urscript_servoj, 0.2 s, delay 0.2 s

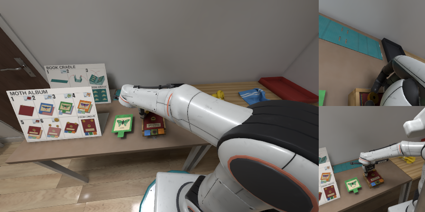R joints -45 -1 117 -60 65 71, 486 268 58, 0 -1 -100, 93 -36 0, 8, tips 26 45 154, 25 86 155, 9 63 90, -14 59 81, -31 59 73. Torso joints 304. Base. Camera 22 163 594, 71 4 -70, 6 -100 0
servoj([-0.7871, -0.0145, 2.0508, -1.0418, 1.1275, 1.2366])
rq_move(240)
set_thumb([0.026, 0.045, 0.154])
set_index([0.025, 0.086, 0.155])
set_middle([0.009, 0.063, 0.090])
set_ring([-0.014, 0.059, 0.081])
set_little([-0.031, 0.059, 0.073])
set_torso([0.304])
set_base([0.000, 0.000, 0.0000])

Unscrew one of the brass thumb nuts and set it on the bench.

servoj([-0.6583, -0.1367, 2.1784, -0.7755, 0.7101, 0.7915])
rq_move(255)
set_thumb([0.026, 0.046, 0.154])
set_index([0.026, 0.085, 0.156])
set_ring([-0.014, 0.059, 0.080])
set_little([-0.031, 0.060, 0.073])
set_base([0.000, 0.000, -0.0002])
